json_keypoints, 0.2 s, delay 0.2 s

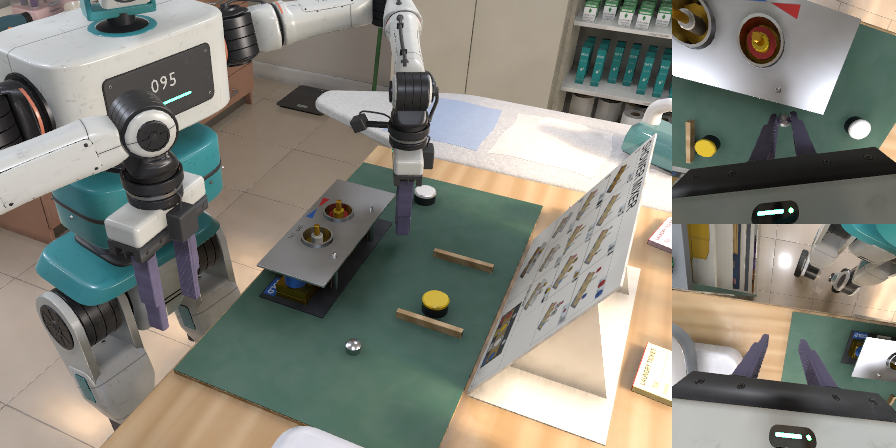R 374 -204 173, 0 0 -100, -21 98 0, 56. L 418 279 56, 0 0 -100, -58 82 0, 24. Base. Camera 944 -594 762, -50 65 -57, 79 62 0
{"right": {"points": [374.3, -203.7, 293.0, 381.9, -241.5, 173.1, 366.2, -166.8, 172.9]}, "left": {"points": [418.0, 277.9, 175.7, 405.7, 296.4, 55.8, 431.0, 260.7, 55.7]}, "base": [0.0, 0.0, 0.000]}

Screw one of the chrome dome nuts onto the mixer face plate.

{"right": {"points": [373.9, -204.0, 292.7, 381.6, -241.8, 172.8, 365.8, -167.1, 172.6]}, "left": {"points": [387.6, 256.5, 233.8, 377.3, 257.8, 113.8, 397.1, 255.1, 113.7]}}
